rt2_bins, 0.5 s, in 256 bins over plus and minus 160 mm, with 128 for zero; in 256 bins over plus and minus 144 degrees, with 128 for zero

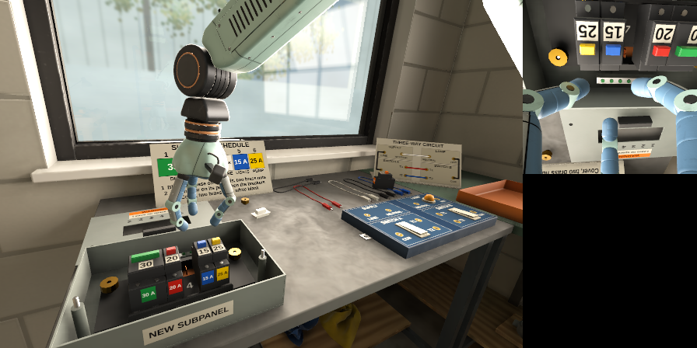R 451 182 113, 5 7 -100, 61 79 9, 49, tips 0 -32 147, 29 17 147, -29 17 147. Base. Camera 59 332 330, 76 -57 -30, -59 -81 5

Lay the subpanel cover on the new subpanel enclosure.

0 196 151 127 129 127 91 221 128 140 125 114 120 123 143 120 123 128 128 128
